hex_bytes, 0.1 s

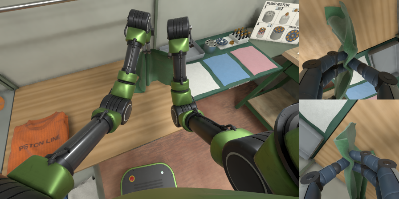R 125 484 583, -2 98 19, -36 17 -92, 0, tips 0 -7 142, 12 8 144, -12 8 145. L -9 479 620, 10 98 16, 9 -17 98, 0, tips 0 7 142, 12 -8 145, -12 -7 145. Base. Head -10 58. Camera 1598, 0 85 53, 100 0 0

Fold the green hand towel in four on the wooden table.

84183B8B1800800800FF58008008008008008008008008007DB7E28B7806803809FFF800800800800800800800800800800800800800800
